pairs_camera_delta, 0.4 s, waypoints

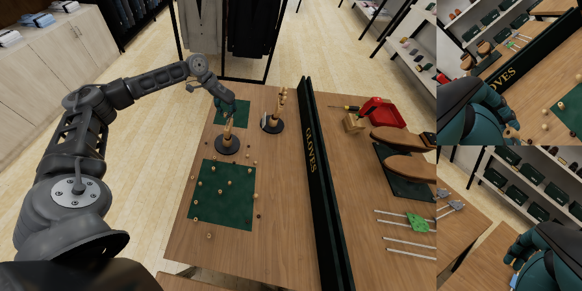R 484 454 175, 0 55 84, 100 6 -3, 56, tips 15 11 124, 24 82 125, 6 82 125, -10 41 66. L 28 -137 699, 6 56 83, -95 -23 22, 7, tips 16 -37 124, 24 -60 125, 6 -59 125, -10 -43 56. Base. Head 53 56. Camera 1521, 0 -56 -83

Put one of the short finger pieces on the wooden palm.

R: position x=+0 y=+0 z=+0 grip=+1 thumb thumb_x=+0 thumb_y=+0 thumb_z=+0 ring ring_x=+0 ring_y=+0 ring_z=+0 | L: position x=+13 y=+1 z=+7 rotation rx=+0.0 ry=+0.0 rz=-0.1 grip=-7 thumb thumb_x=-1 thumb_y=-15 thumb_z=-5 index index_x=-2 index_y=+8 index_z=-3 middle middle_x=+1 middle_y=+7 middle_z=-3 ring ring_x=+0 ring_y=+0 ring_z=+1 | head pan=-0.6 tilt=+0.0
